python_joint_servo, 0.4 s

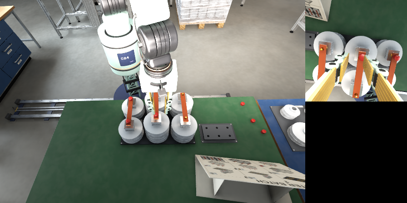R joints -3 34 112 0 34 23, 735 39 277, 1 0 -100, -34 -94 0, 42. Torso joints 203. Base. Camera 1078 -78 852, -56 14 -82, 32 94 -6
arm.servo_j([-0.057, 0.592, 1.946, -0.002, 0.593, 0.403])
arm.gripper.move(0.042)
torso.move(0.203)
base.move(0.000, 0.000, 0.000)

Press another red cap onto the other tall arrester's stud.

arm.servo_j([-0.193, 0.645, 1.867, -0.004, 0.627, 0.540])
